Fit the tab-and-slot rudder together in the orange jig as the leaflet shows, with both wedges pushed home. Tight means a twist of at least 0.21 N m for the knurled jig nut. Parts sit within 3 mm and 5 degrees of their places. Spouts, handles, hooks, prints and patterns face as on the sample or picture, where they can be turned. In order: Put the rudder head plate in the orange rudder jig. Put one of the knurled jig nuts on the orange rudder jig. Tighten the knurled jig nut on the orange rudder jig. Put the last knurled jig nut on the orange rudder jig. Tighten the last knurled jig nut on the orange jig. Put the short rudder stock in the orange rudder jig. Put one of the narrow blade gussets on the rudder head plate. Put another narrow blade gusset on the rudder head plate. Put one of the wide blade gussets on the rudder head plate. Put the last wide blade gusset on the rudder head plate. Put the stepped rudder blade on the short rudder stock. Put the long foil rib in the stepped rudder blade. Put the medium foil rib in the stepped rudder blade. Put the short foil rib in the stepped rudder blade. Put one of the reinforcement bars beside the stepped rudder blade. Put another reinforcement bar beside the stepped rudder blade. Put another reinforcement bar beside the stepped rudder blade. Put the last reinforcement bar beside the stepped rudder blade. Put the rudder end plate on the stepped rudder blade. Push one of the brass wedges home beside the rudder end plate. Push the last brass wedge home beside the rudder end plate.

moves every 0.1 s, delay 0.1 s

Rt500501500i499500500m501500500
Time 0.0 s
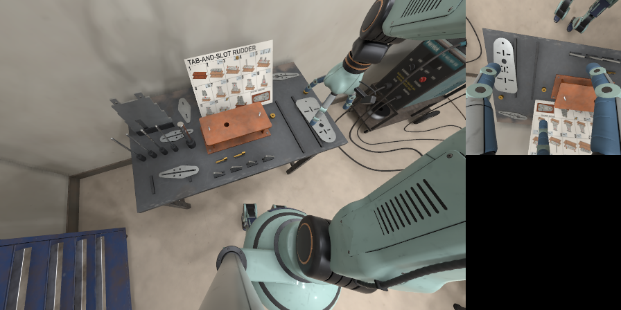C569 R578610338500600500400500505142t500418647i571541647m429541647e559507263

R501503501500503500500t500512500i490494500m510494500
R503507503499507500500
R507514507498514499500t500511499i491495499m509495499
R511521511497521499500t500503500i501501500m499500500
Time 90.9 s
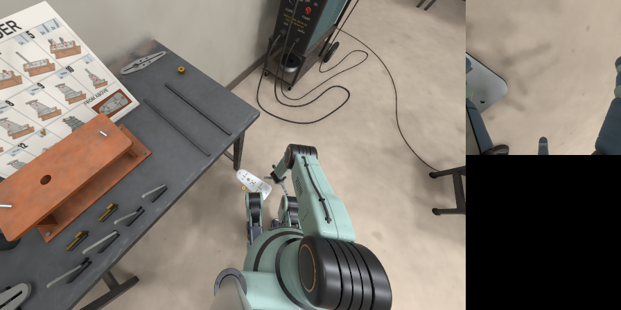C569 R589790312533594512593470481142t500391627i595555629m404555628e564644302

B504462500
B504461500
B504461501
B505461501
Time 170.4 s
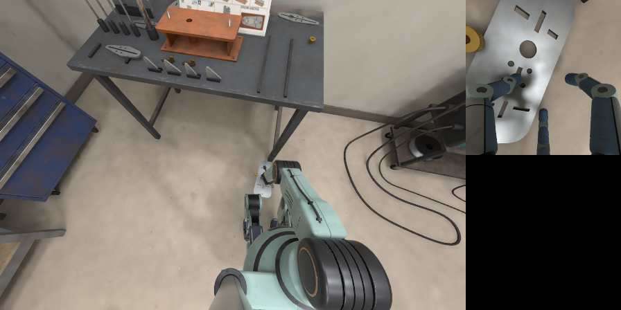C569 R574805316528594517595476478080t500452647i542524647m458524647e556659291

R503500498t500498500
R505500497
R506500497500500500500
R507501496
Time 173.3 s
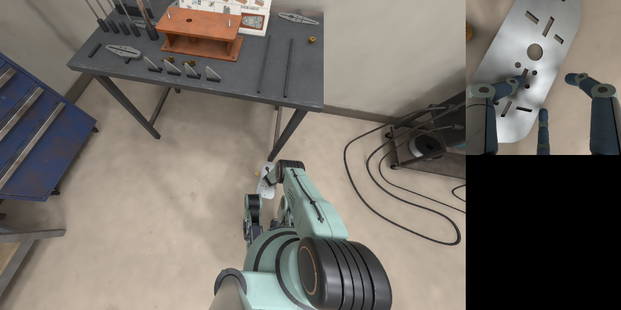C569 R579805314527595517595477478077t500458646i542524647m458524647e560659291

R499494502t500490501
R498489503501500500500t500489501
R496490509502500499500t500497500
R494492516502500499500t500502500
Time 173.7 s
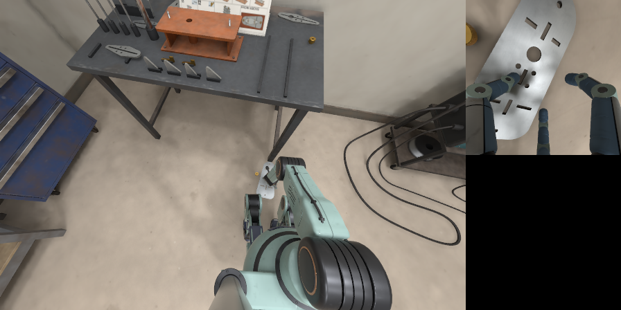C569 R578801315528594519595477478083t500448647i542524647m458524647e560656294

R493493519503500499500t500504500
R493494519503500499500
R494495517503500499500
R495496514502500499500
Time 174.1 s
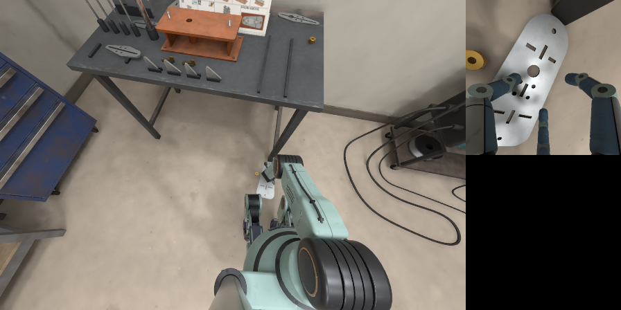C569 R575799323529593522594476477081t500451647i542524647m458524647e557654296

R497498507
hold
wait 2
R500500500 B497502500
B487507500
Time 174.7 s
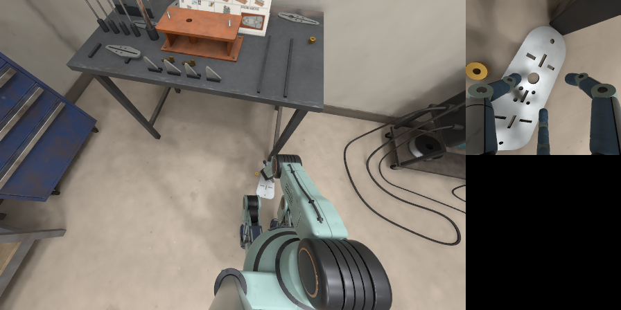C569 R574798326530593523594476477081t500451647i542524647m458524647e555654296

B473513500
B460520500
B452524499
B450526499
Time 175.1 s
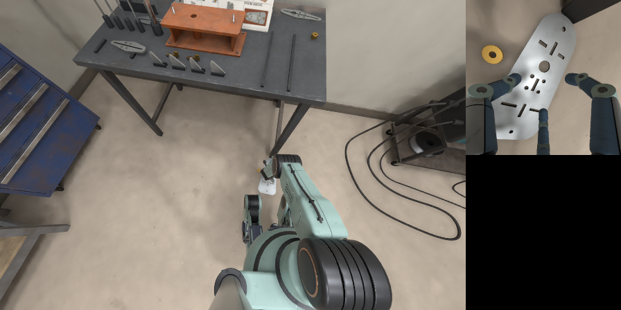C569 R574798325530593523594476477081t500451647i542524647m458524647e555654296

B451525499
B458521500
B467516500
R500501500500500500500 B481510500
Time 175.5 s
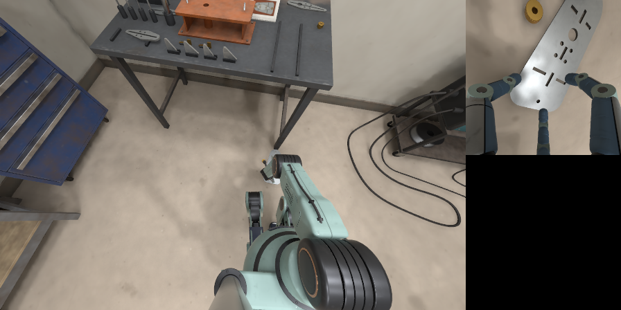C569 R574798326530592524594476477081t500451647i542524647m458524647e556654296

hold
hold
hold
R500499500
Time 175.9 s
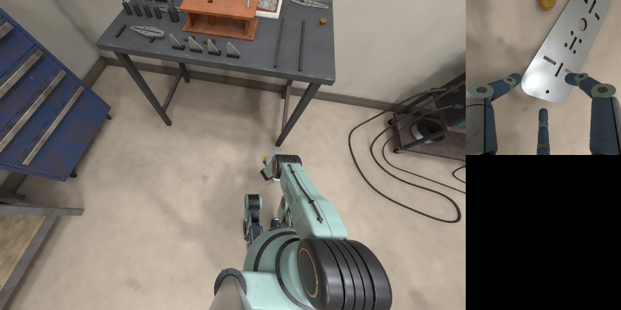C569 R574798326530592524594475477081t500451647i542524647m458524647e555654296

hold
hold
R500506501
R500513502
